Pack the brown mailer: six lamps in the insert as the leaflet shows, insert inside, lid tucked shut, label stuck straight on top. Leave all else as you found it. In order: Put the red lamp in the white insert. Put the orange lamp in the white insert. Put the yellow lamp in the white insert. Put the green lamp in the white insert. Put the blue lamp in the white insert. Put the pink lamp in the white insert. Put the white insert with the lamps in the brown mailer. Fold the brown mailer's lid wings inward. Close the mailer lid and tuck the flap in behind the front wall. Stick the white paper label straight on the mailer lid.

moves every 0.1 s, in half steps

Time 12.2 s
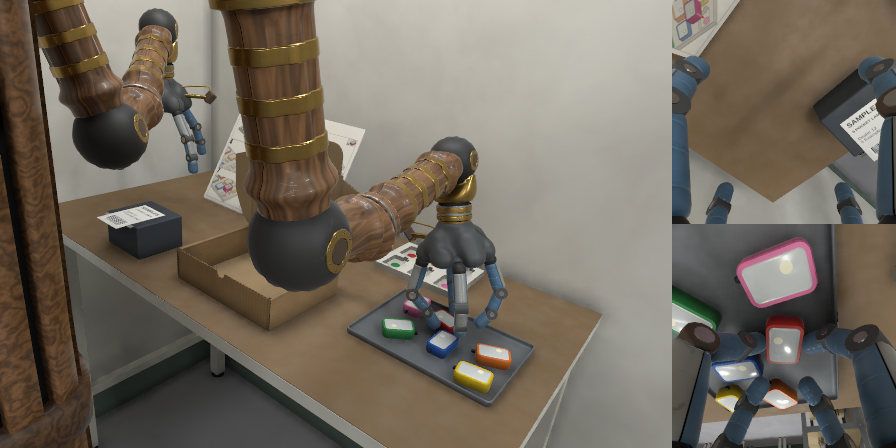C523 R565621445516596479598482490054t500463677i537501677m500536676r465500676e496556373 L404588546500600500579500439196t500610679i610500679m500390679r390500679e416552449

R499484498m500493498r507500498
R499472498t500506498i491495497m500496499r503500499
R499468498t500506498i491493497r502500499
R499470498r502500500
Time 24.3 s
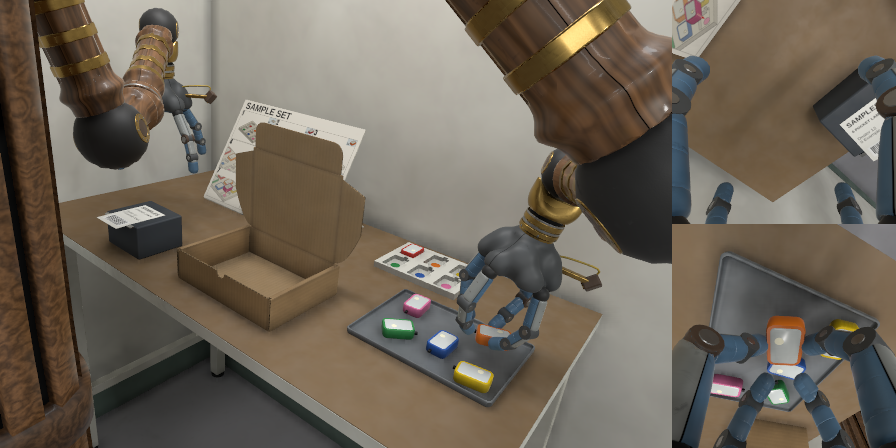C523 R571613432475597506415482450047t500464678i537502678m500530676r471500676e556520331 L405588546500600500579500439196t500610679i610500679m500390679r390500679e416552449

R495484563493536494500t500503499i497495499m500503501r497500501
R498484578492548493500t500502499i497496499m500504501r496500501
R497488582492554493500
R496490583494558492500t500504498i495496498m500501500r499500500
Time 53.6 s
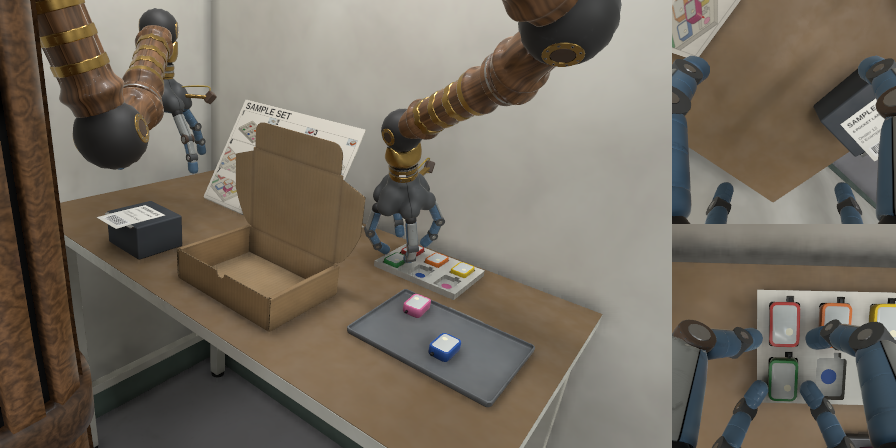C523 R549616513518595525516522404071t500454679i545500679m497545678r455503678e567495412 L404588546500600500579500439196t500610679i610500679m500390679r390500679e416552449

R503466468m503505501r495497501
R508474444498500501500m503503501
R511486421
R513494407498502501500
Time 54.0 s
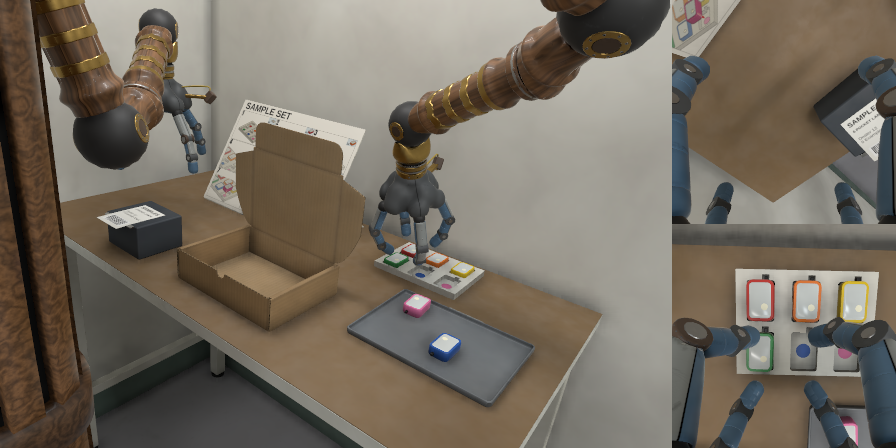C523 R551611499518595525516522404078t500451679i548500679m500548679r451500679e574491402 L404588546500600500579500439196t500610679i610500679m500390679r390500679e416552449

R513498402
R515498401496502502500
R515498401
R513500402496500502500
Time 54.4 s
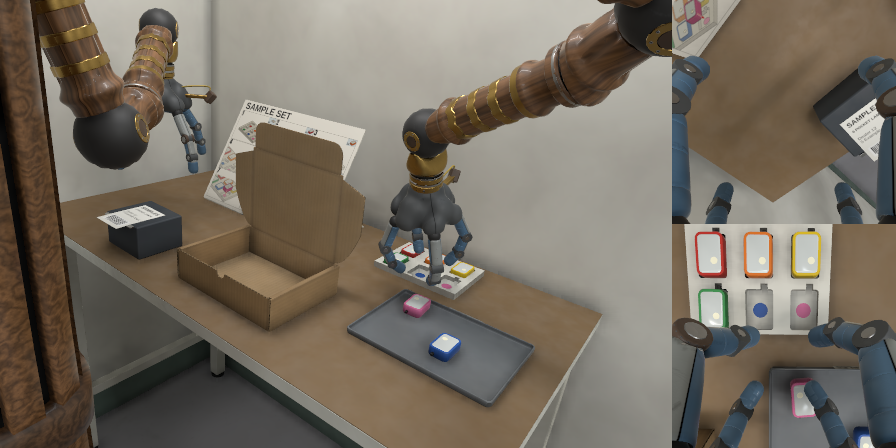C523 R555611478517596523515521403078t500451679i548500679m500548679r451500679e580489384 L405588546500600500579500439196t500610679i610500679m500390679r390500679e416552449

R513500402
R513498402496502502500
R514498404e509486422
R512500405496502502500
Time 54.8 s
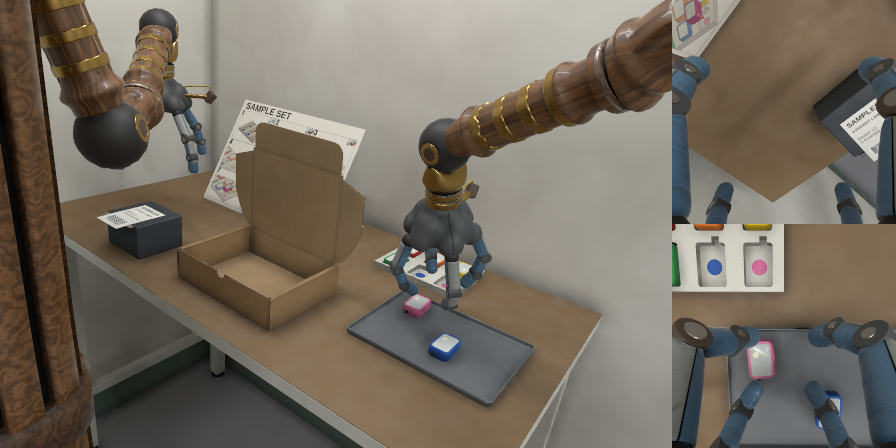C523 R558611459517596522514520403078t500451679i548500679m500548679r451500679e584485365 L405588546500600500579500439196t500610679i610500679m500390679r390500679e416552449

R513498407
R511498416
R508498431
R506498449498502501500
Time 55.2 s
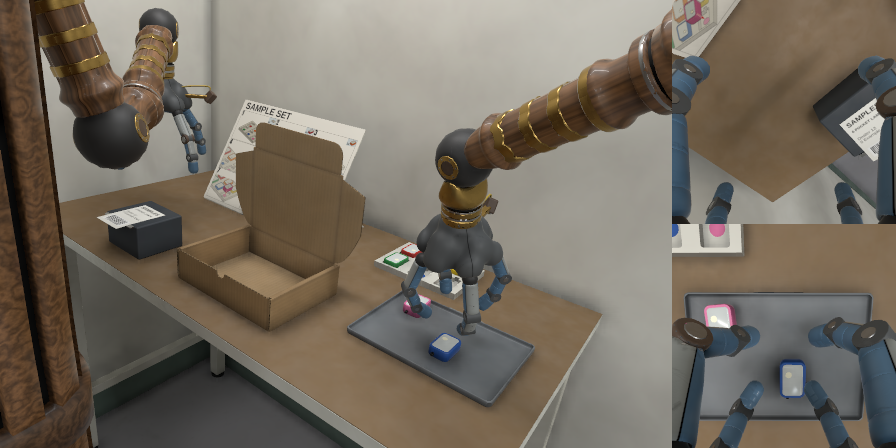C523 R561611439517596521513519403078t500451679i548500679m500548679r451500679e584481350 L405588546500600500579500439196t500610679i610500679m500390679r390500679e416552449

R501500469e499494478
R501500487498500501500e499500492
R498498496
hold
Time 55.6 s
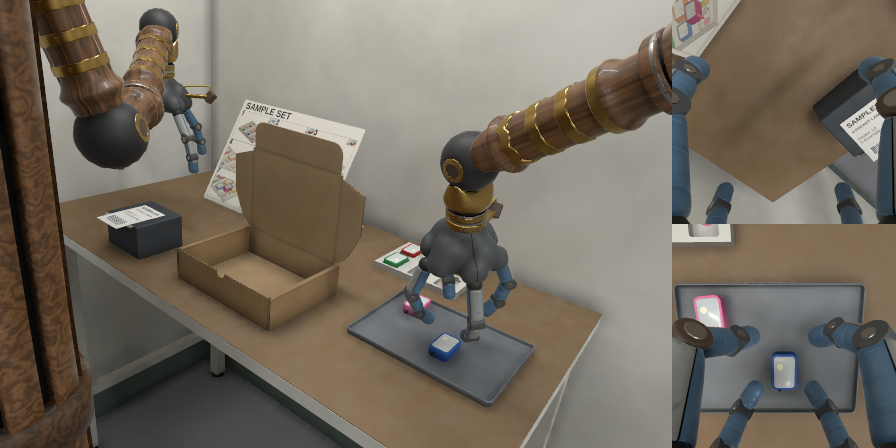C523 R562611436516597520513518403078t500451679i548500679m500548679r451500679e584480346 L405588546500600500579500439196t500610679i610500679m500390679r390500679e416552449

hold
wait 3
R496498502
hold
hold
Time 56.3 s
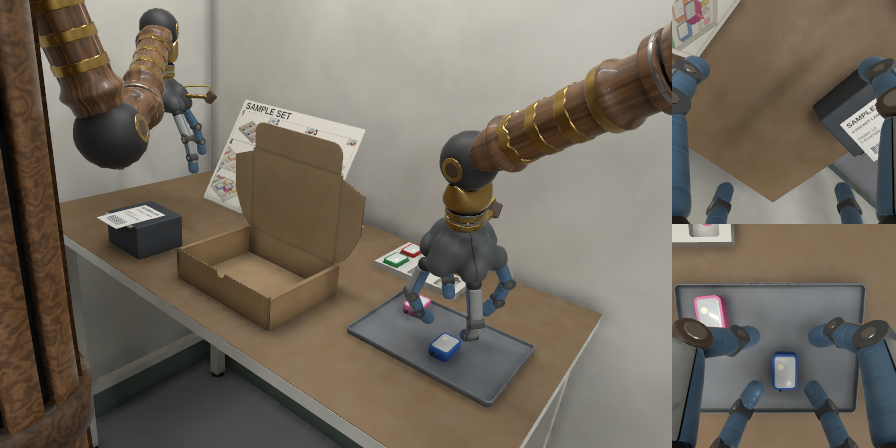C523 R561611436516597520513518403078t500451679i548500679m500548679r451500679e584480346 L405588546500600500579500439196t500610679i610500679m500390679r390500679e416552449

R497506499
R497516497
R494526496
R494532496500498500500
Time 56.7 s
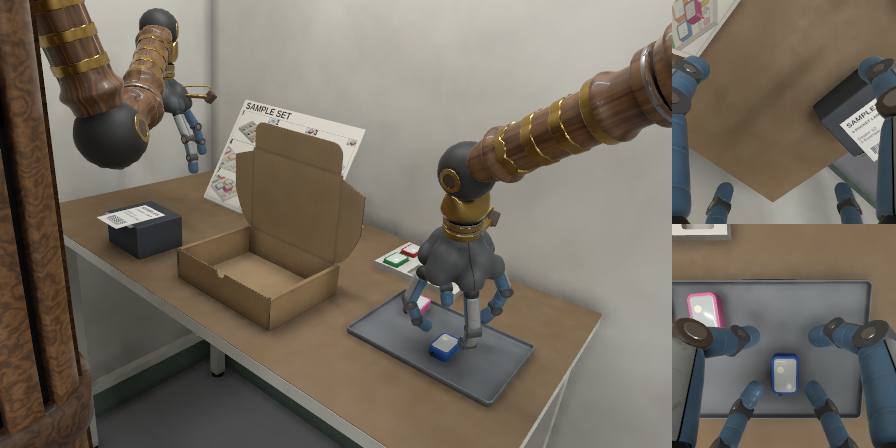C523 R561616436516597520513518403078t500451679i548500679m500548679r451500679e583482347 L405588546500600500579500439196t500610679i610500679m500390679r390500679e416552449

R497530497
R497524499
R496516500
R497510499
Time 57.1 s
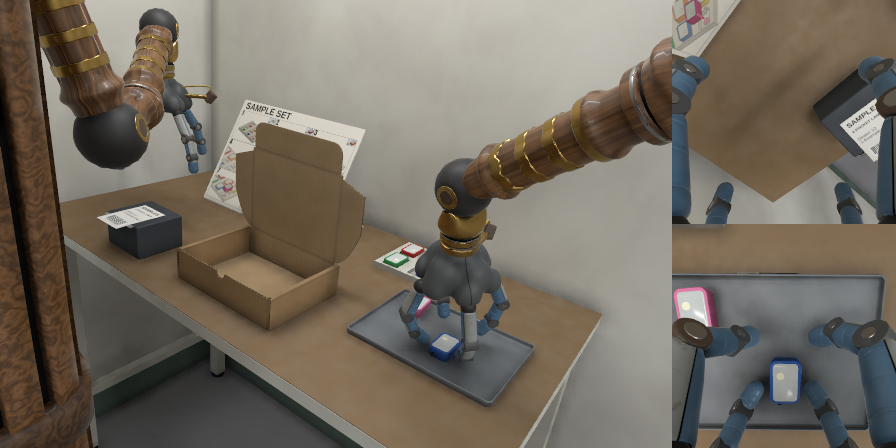C523 R561621436516597520514518403078t500451679i548500679m500548679r451500679e582486348 L405588546500600500579500439196t500610679i610500679m500390679r390500679e416552449

hold
hold
Rt500503500i498500500m500497500r502500500
Rt500508500i492500500m500492500r508500500
Rt500506500i495500500m500496500r505500500
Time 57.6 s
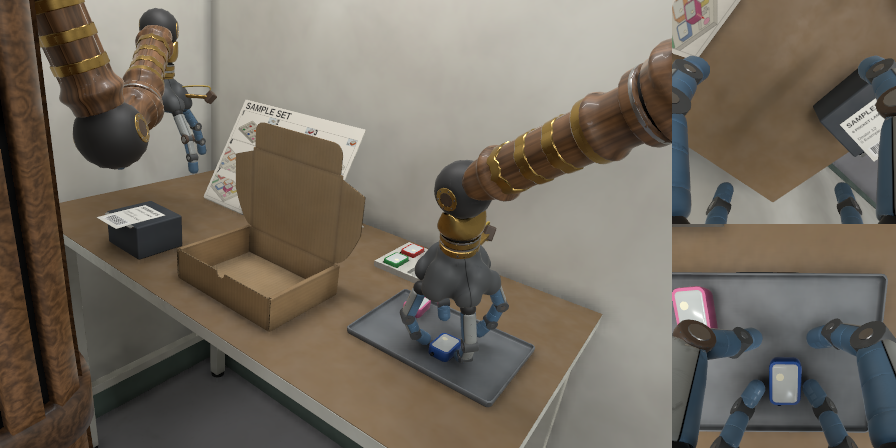C523 R561621436516597520514518403068t500457679i544500679m500544679r455500679e582486348 L405588546500600500579500439196t500610679i610500679m500390679r390500679e416552449

Rt500504499i494500499m500494499r506500499
Rt500502500i498500500m500498500r502500500
Rt500505500i496500500m500495500r504500500
Rt500504500i496500500m500496500r504500500
Rt500503500i496500500m500496500r504500500
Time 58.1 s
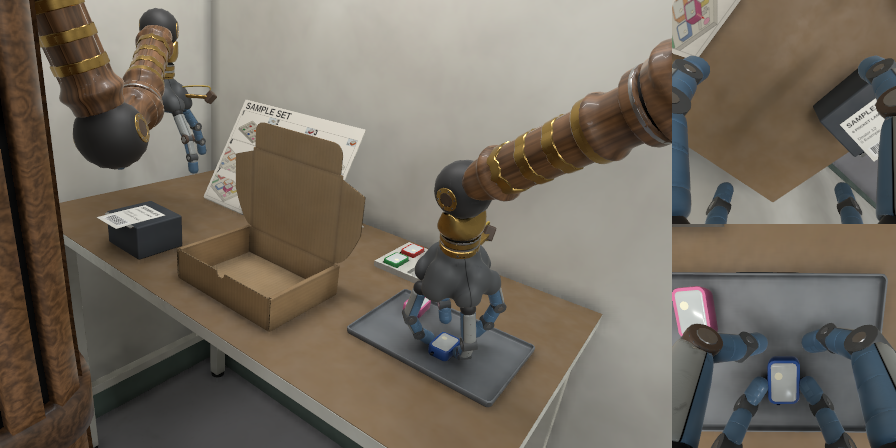C523 R561621436516597520514518403057t500462679i539500678m500539679r460500679e582486348 L405588546500600500579500439196t500610679i610500679m500390679r390500679e416552449

Rt500501499i497500499m500497499r503500499
Rt500504498i494500497m500493497r507500497
R497496499t500506497i491500496m499489495r511500495
R497484499m499490496r510501496
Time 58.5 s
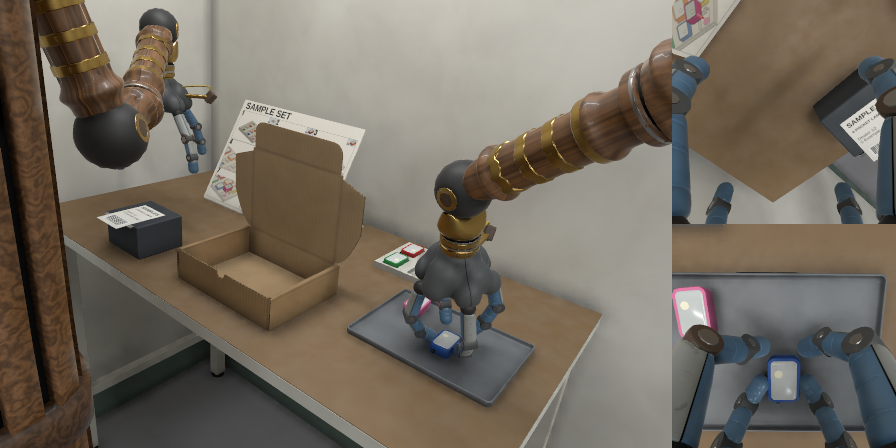C523 R561621436516597520514518403048t500467676i532500675m502535677r465497677e582486348 L405588546500600500579500439196t500610679i610500679m500390679r390500679e416552449

R497472499t500504499i495500498m498491497e504488494
R498468501
R498470501i499500500
R498480501
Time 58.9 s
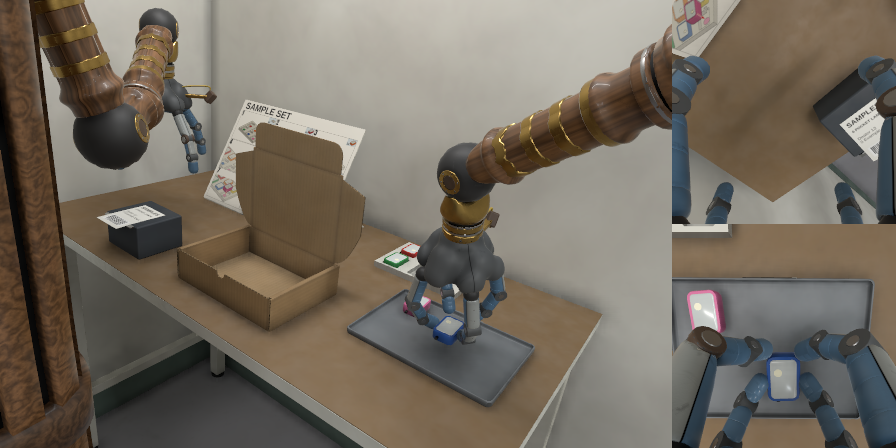C523 R561614436516597520514518403044t500470676i528500674m504533677r466496676e583483346 L405588546500600500579500439196t500610679i610500679m500390679r390500679e416552449

R497492499t500493503i508500504m496504502r497504502
Ri508500504m495505503r497505503
Rm494505503r497505503
Rr500504502
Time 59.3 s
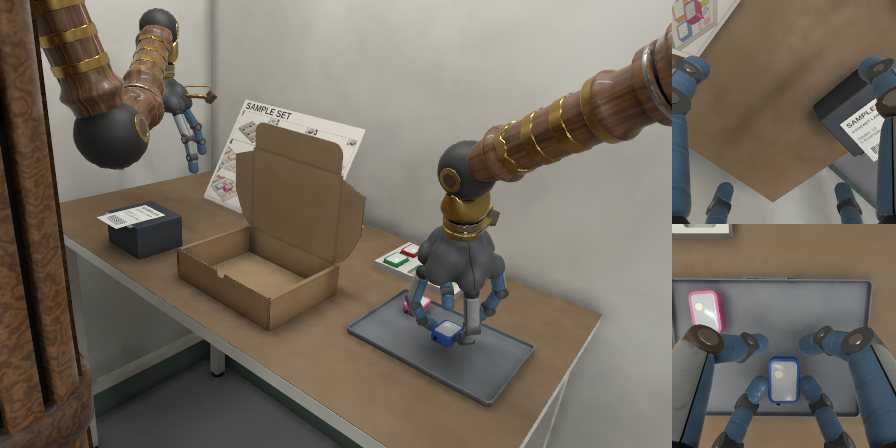C523 R561614436516597520514518403057t500463679i536500678m500539680r461500680e583482346 L405588546500600500579500439196t500610679i610500679m500390679r390500679e416552449

hold
Rm498498499r503502499
Rm499497499
R497496503500504500500r504501498
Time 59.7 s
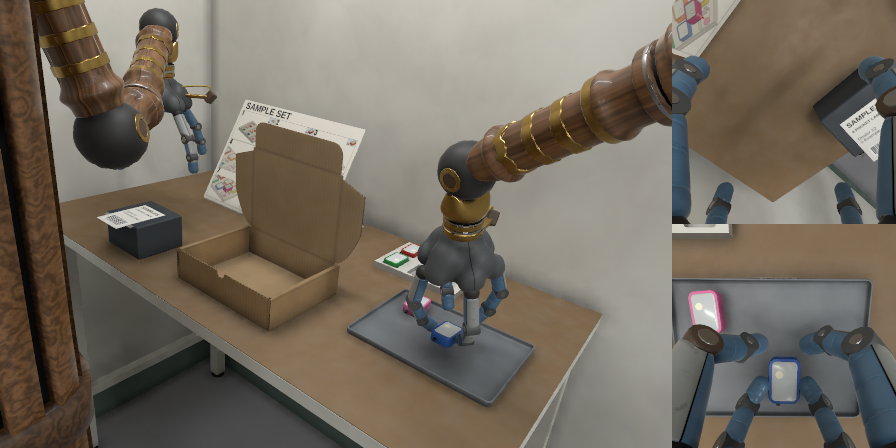C523 R561614436516597520514518403057t500463679i536500678m499540680r461501680e583482346 L405588546500600500579500439196t500610679i610500679m500390679r390500679e416552449

R497494512501512502500m499496498
R495490522501524506500r504501498
R495488533500538511500m499495498r504501498
R495488537499548513500
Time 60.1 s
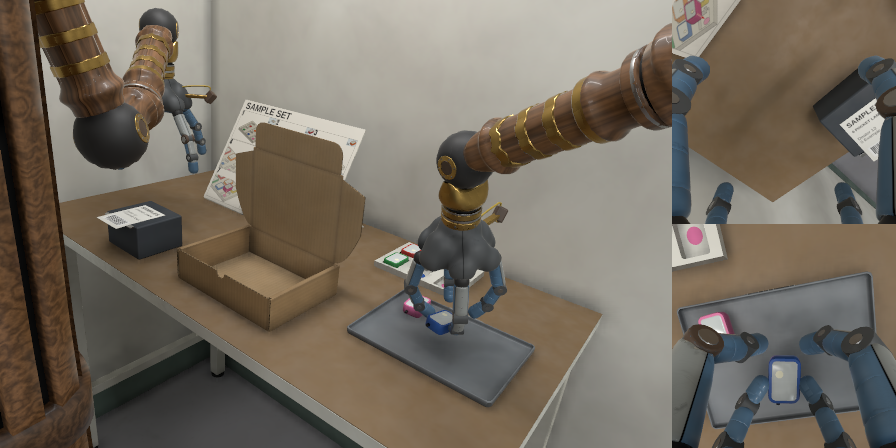C523 R560613440514597518495519402056t500463679i536500678m500539679r462500679e582485348 L405588546500600500579500439196t500610679i610500679m500390679r390500679e416552449

R494488536500554515500m498495498e483544510
R494490536500556515500e479550507
R496492535498556514500e479550516
R494494536497556512500r504502498
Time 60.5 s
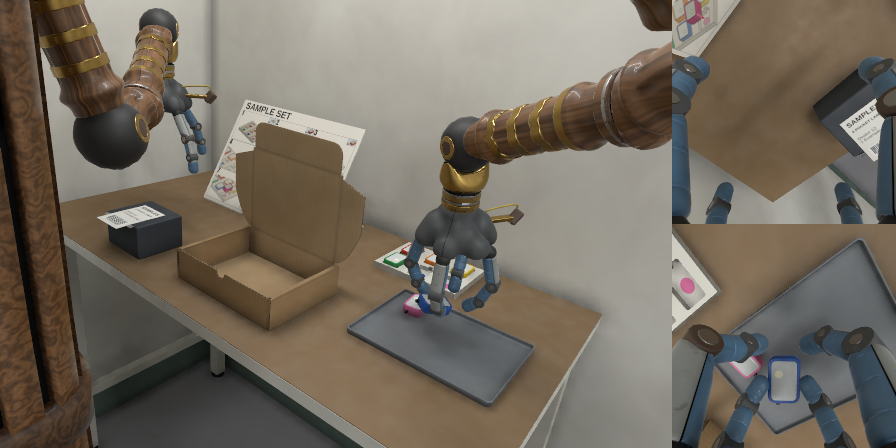C523 R560611449508599511448513416055t500463679i536500678m500538679r462499679e578495350 L405588546500600500579500439196t500610679i610500679m500390679r390500679e416552449

R494494536498558510500m498495498
R493496534496558511500m498495499
R495498533495556509500
R496498535494556507500m497495499r504503499
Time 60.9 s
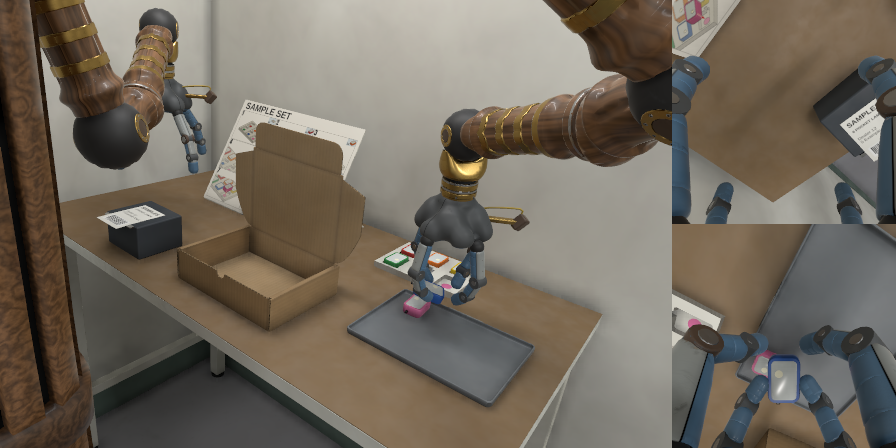C523 R558611456504600505416506447055t500463679i536500678m501537679r463499678e573505355 L405588546500600500579500439196t500610679i610500679m500390679r390500679e416552449

R494498536494556507500
R494498536494556507500
R493498534494558505500
R495498533491558504500r505504499
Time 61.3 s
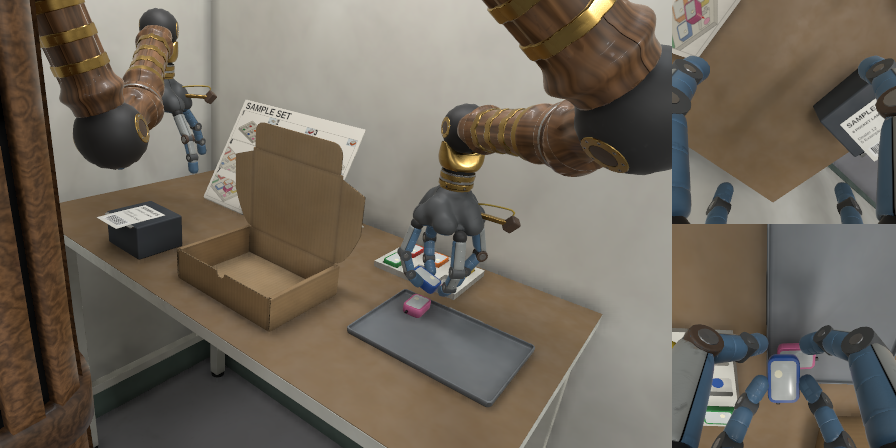C523 R557610464499600499401499489054t500463679i536500678m501537679r463499679e568513363 L405588546500600500579500439196t500610679i610500679m500390679r390500679e416552449

R496498535491556504500
R496498535491556504500m496495498
R493498534490556502500
R495500533489556500500
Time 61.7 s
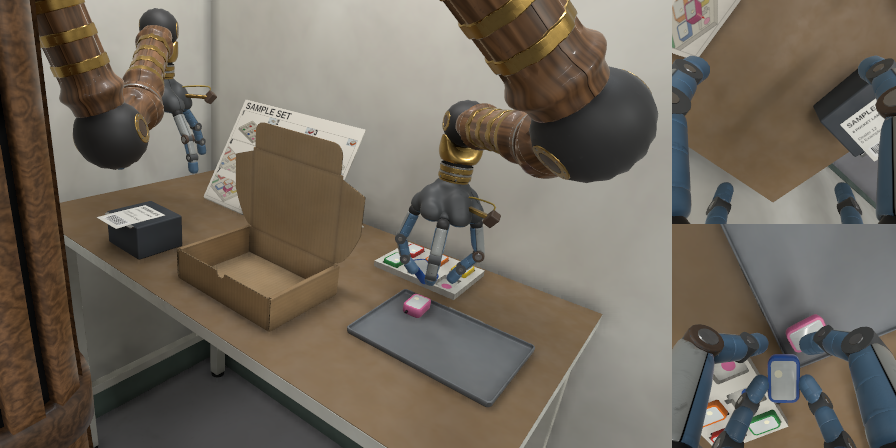C523 R556610472493599492405496532054t500463679i536500678m501537679r462499679e563519373 L405588546500600500579500439196t500610679i610500679m500390679r390500679e416552449

R495500533488556499500
R496498535488558499500
R494500536488556499500r506504498e484504558
R495500533488556497500e488498560
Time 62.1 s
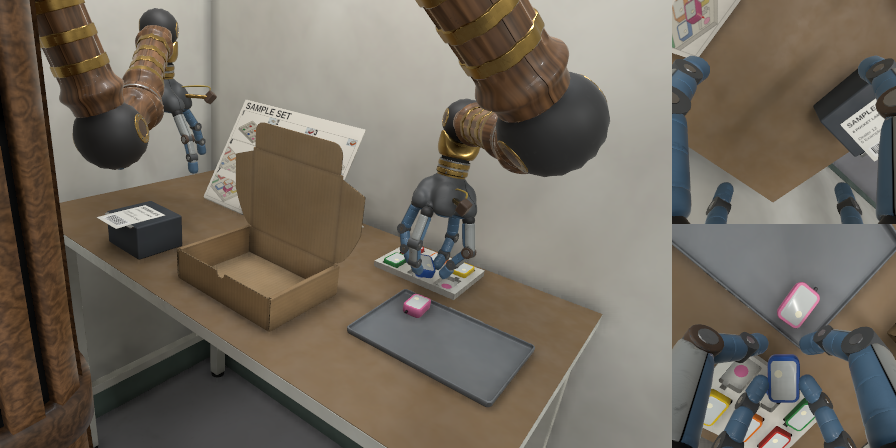C523 R556611479489598486429502570054t500463679i536500678m501537679r462499679e558522385 L405588546500600500579500439196t500610679i610500679m500390679r390500679e416552449

R495500533486556498500m495496498
R493502534486556498500
R494504536485556496500r506505497
R496504535486552493500
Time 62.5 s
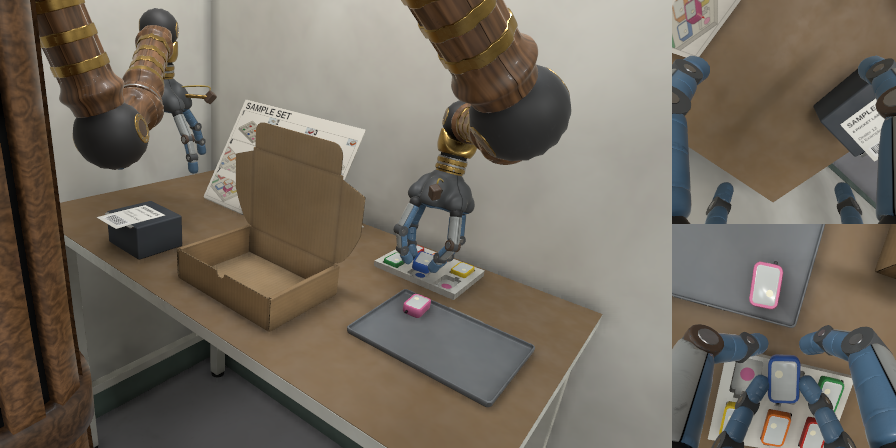C523 R555612487484597480465514593055t500463679i536500678m500538679r463500679e554521398 L405588546500600500579500439196t500610679i610500679m500390679r390500679e416552449

R496506539489544494500
R495506537491532495500m496494498r506505498
R495504528495518498500
R497502517499506498500
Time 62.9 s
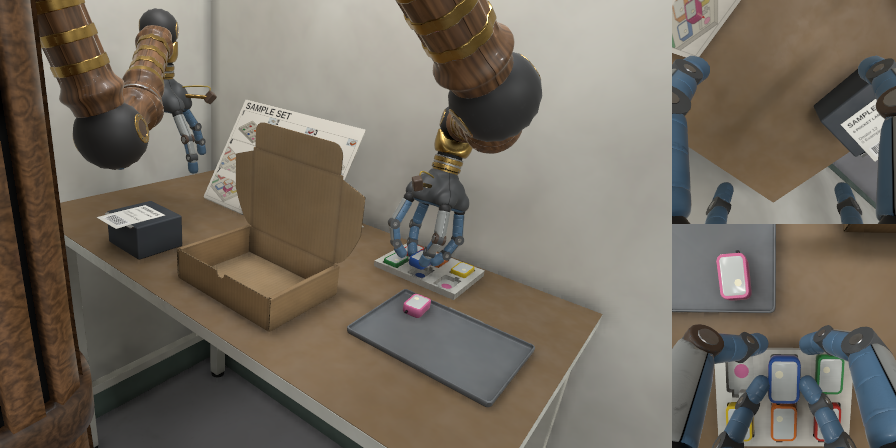C523 R554613494481595477486521597056t500463679i536500678m500538679r463500679e550519410 L404588547500600500579500439196t500610679i610500679m500390679r390500679e416552449

R498500505
Rm496493498
hold
R499498498500500500500
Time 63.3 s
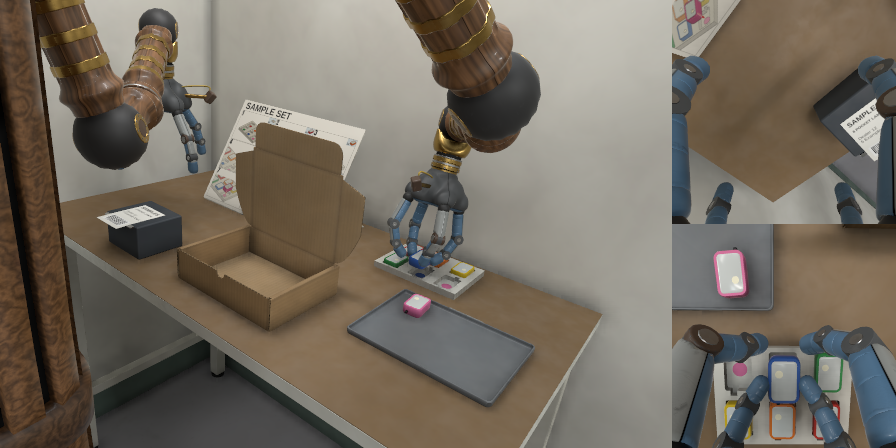C523 R554614495482596477486520597055t500463679i536500678m500538679r463500679e550519411 L404588546500600500579500439196t500610679i610500679m500390679r390500679e416552449

Rm496493498
Rr507505498
hold
Rm496492498
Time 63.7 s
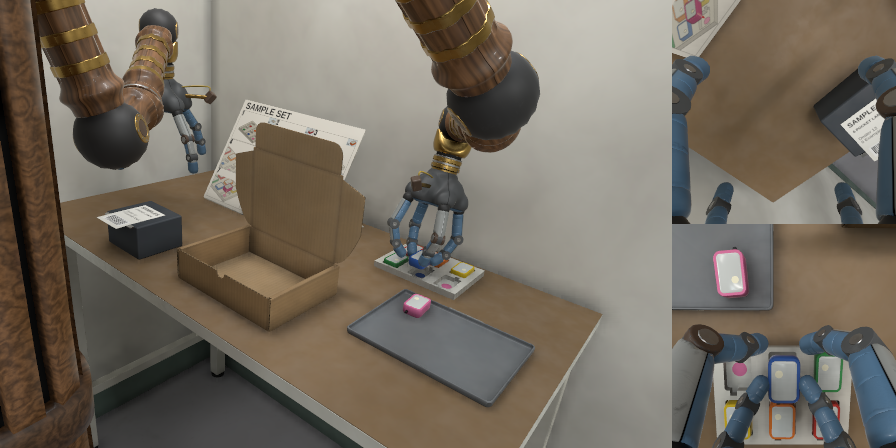C523 R554614495482596477486520597055t500463679i536500678m500538679r463500679e549519411 L404588546500600500579500439196t500610679i610500679m500390679r390500679e416552449

R500498496
hold
hold
Rm495493497
Rr508505497
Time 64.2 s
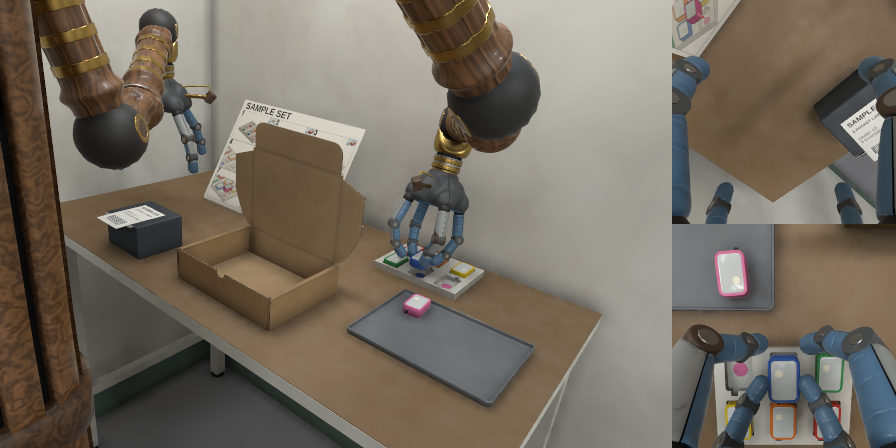C523 R554614495482596477486520597054t500463679i536500678m500537680r463500679e550519411 L404588546500600500579500439196t500610679i610500679m500390679r390500679e416552449

hold
R499500498m495493497
R499504498498502501500
R500510500
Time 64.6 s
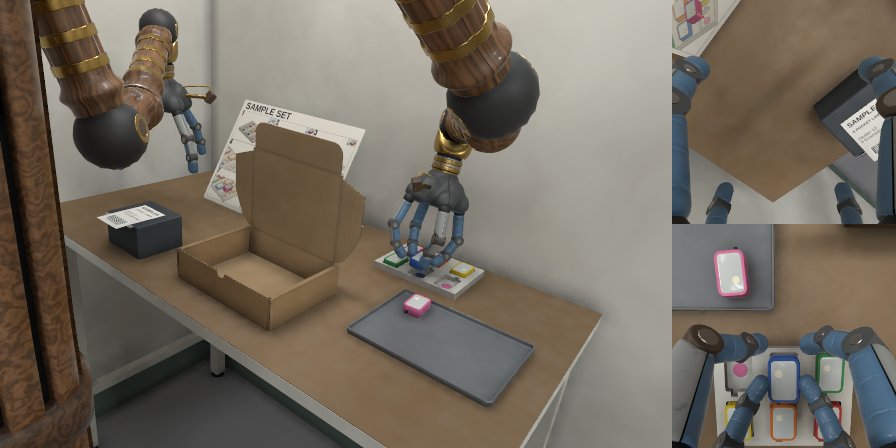C523 R554614495482595477486521597054t500463679i536500678m500537679r463500679e549519412 L404588546500600500579500439196t500610679i610500679m500390679r390500679e416552449

R501514502498502501500
R500512500496502502500
R500508500m494493497
R500504500
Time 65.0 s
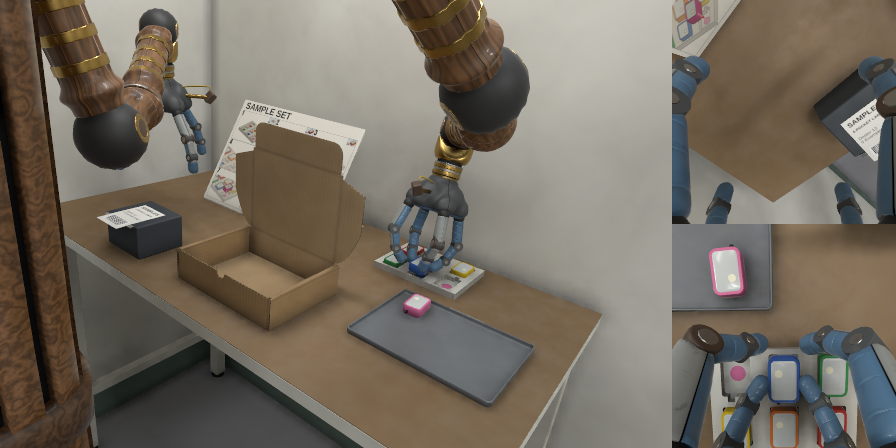C523 R554617495480595475487523596054t500463679i536500678m500537679r463500679e547518415 L405588546500600500579500439196t500610679i610500679m500390679r390500679e416552449

R499502498r509505496
R499504498
R498508496
R498506496r508505497
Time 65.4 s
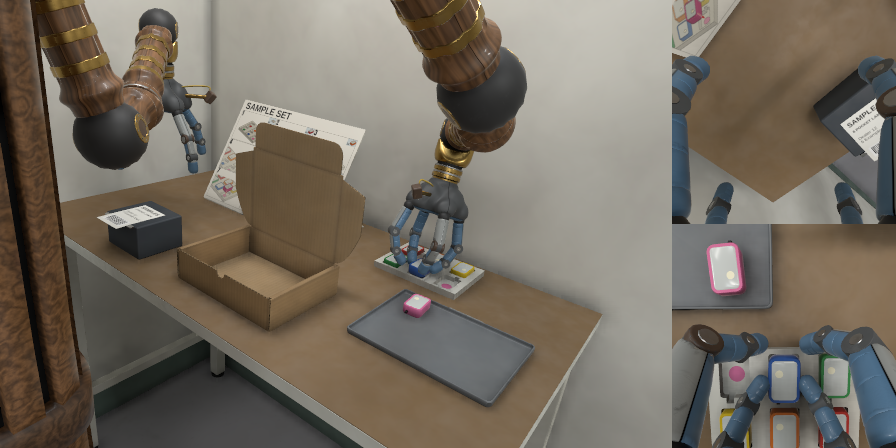C523 R554619495480595475487523596055t500463679i536500678m500537679r464500678e547518416 L404588546500600500579500439196t500610679i610500679m500390679r390500679e416552449

R499504498m494492496
hold
hold
hold
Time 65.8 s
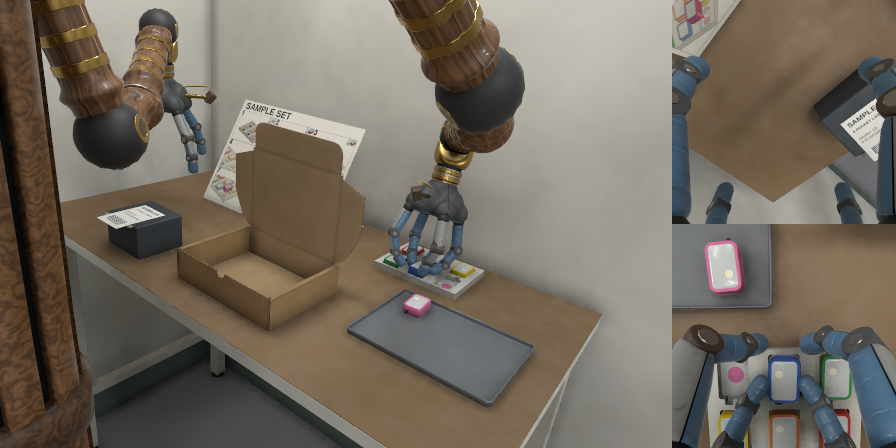C523 R555620495480595475487523596055t500463679i536500678m500537678r464500678e547518416 L404588546500600500579500439196t500610679i610500679m500390679r390500679e416552449

Rm494492497
R498498496t500498500i503500500m494494497r505506497
R496498495m494495498r505506498
R495498494t500497500i504500500m493497498r502506498
R495496494m494497498
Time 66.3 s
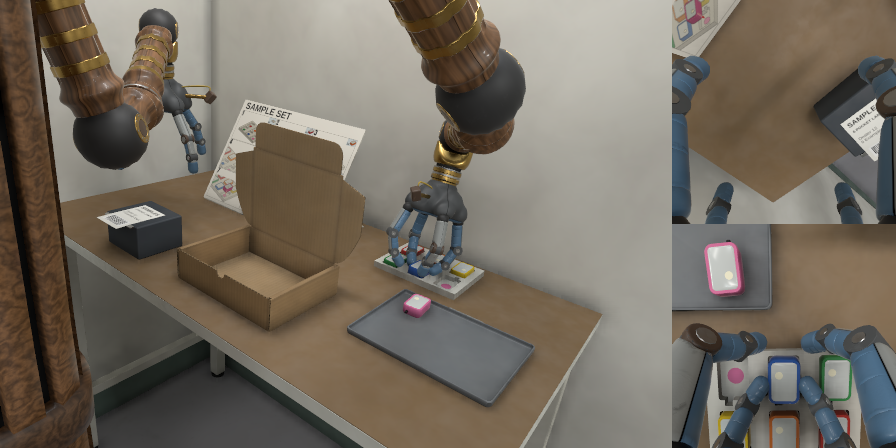C523 R554619495480595475487523597058t500461679i539500678m499538678r462501678e547519415 L404588546500600500579500439196t500610679i610500679m500390679r390500679e416552449

Rt500496500i504500500m494499498r500505498
R498498495m496499498
R498496495t500496500i504500500m497501499r499503499
R498494495m498502499r499502499
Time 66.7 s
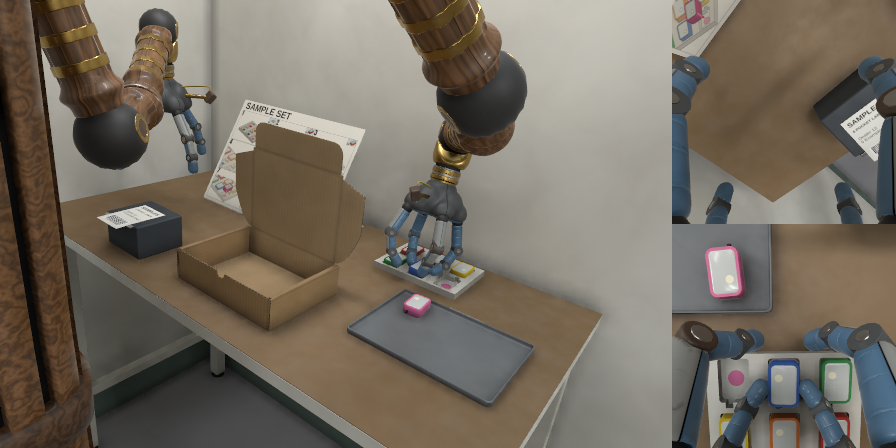C523 R554619494480595475487523596065t500457679i543500678m497541678r459503678e547519414 L404588546500600500579500439196t500610679i610500679m500390679r390500679e416552449

R498490496m499502500r499501500
R498482496m500501500r499500500e508490503
R498472495500506500500t500499500i501500500m501502500r498499500e514492492
R494466487501516497500m502502500r497499500
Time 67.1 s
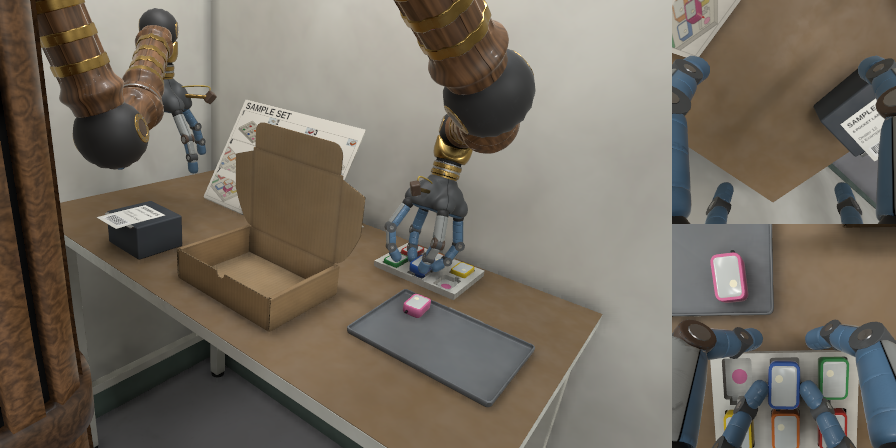C523 R553616494480595475489523597069t500455679i545500678m497544678r456503678e549519412 L404588546500600500579500439196t500610679i610500679m500390679r390500679e416552449

R492470477502528495500m503502501r498498501
R491482469503542492500r499498501
R486492464503552492500r499498501
R485496463503558492500
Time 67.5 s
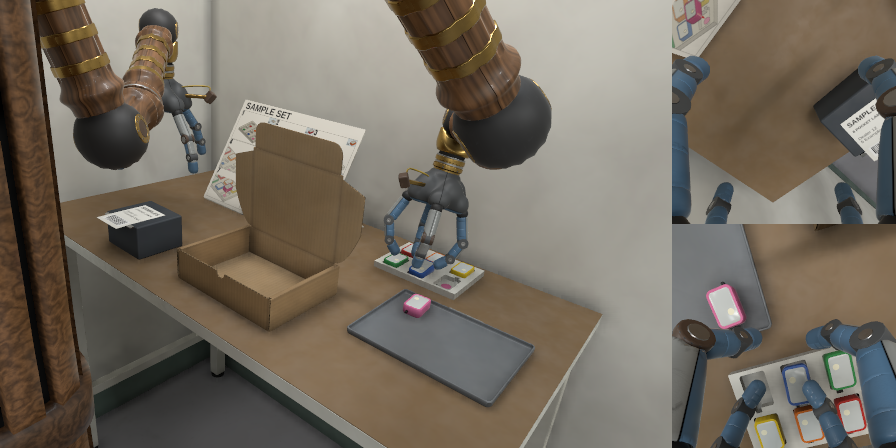C523 R552611488480597484519520596072t500454679i545500678m499546679r454501679e550526397 L405588546500600500579500439196t500610679i610500679m500390679r390500679e416552449

R485498463502560495500r500499500e475542434
R486500464503558497500e470540437
R486500464503558497500e460544441
R486500464502558499500
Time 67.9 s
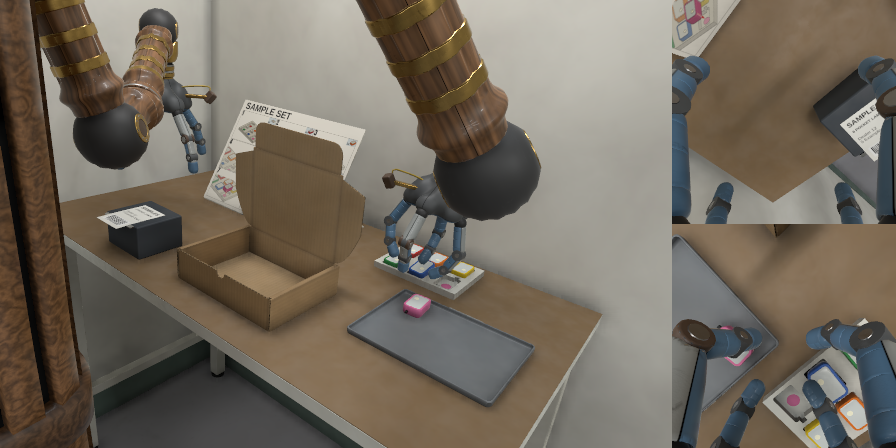C523 R549611481479598496561516578072t500454679i545500678m499546679r454500679e542537381 L405588546500600500579500439196t500610679i610500679m500390679r390500679e416552449

R486498464503558501500
R486498464503558501500
R486500464502556504500
R484500465500552504500e426536467
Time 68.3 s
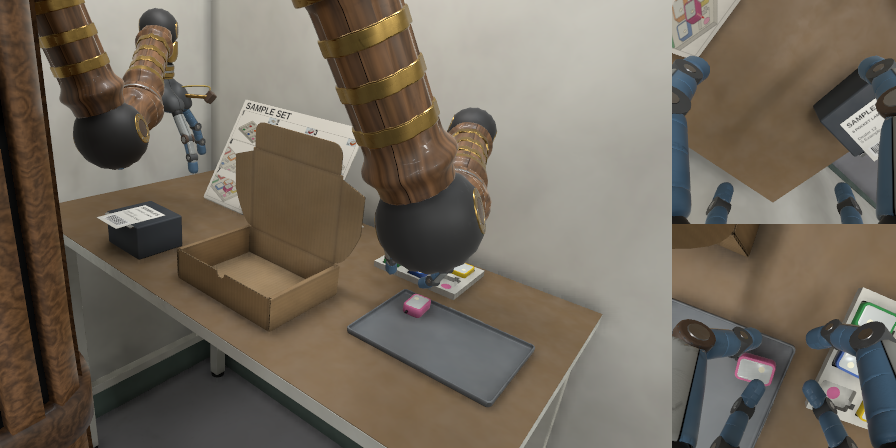C523 R547611474478597508588516544072t500454679i545500678m499546679r454500679e526547370 L405588546500600500579500439196t500610679i610500679m500390679r390500679e416552449

R485500467500542504500e434528475
R487500475501526502500e450518485
R491500484501514502500
hold
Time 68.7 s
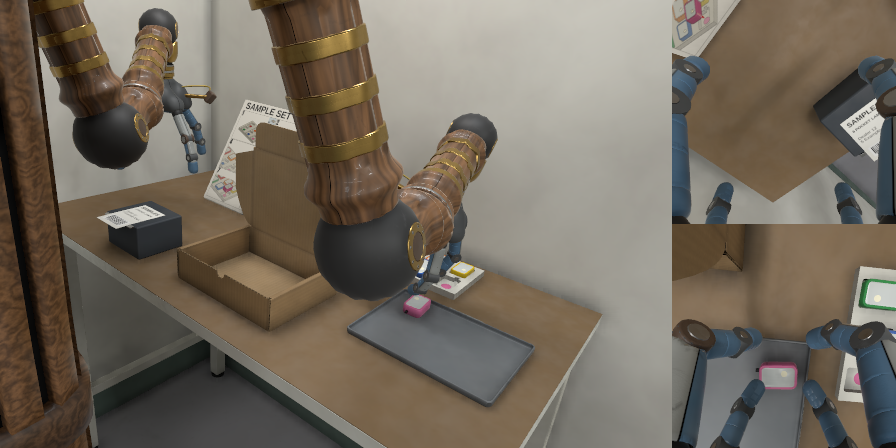C523 R544611469478596515596518522072t500454679i545500678m499546679r454500679e512552365 L404588546500600500579500439196t500610679i610500679m500390679r390500679e416552449

hold
hold
R503498497497508499500t500497500i504500500m501503500r497500500
R505498498497518497500
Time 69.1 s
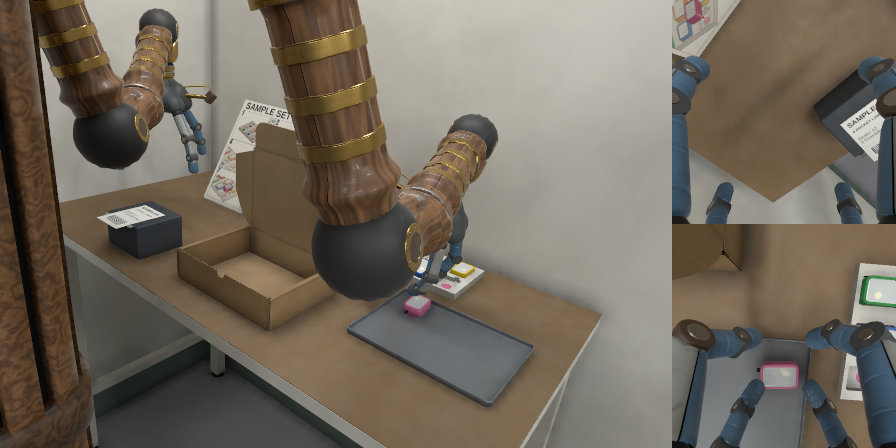C523 R544611469478597514596518521072t500454679i545500678m499546679r454500679e512552366 L405588546500600500579500439196t500610679i610500679m500390679r390500679e416552449

R507498497497530497500
R509498496494542496500m500501500
R510498498494550496500
R510498498496554495500
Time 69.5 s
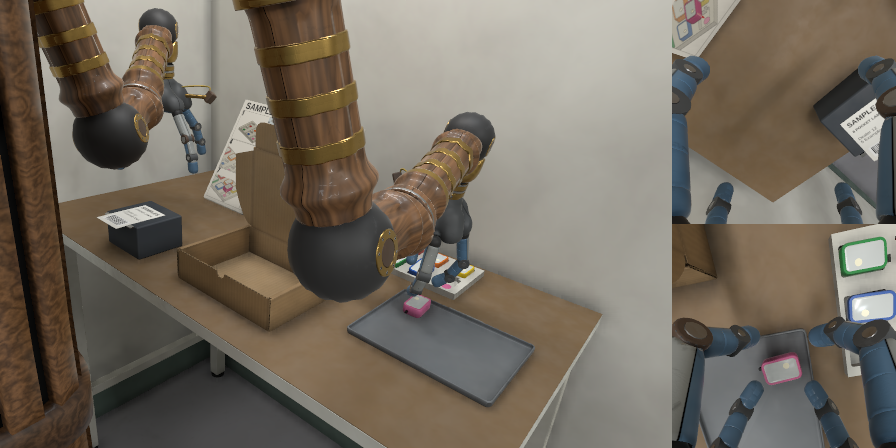C523 R547611468485598516598517489078t500451679i549500679m500549679r451500679e505554367 L404588546500600500579500439196t500610679i610500679m500390679r390500679e416552449

R505500498496554495500
R505500498498554495500e462508508
R505498498498554496500
R507498497500554496500
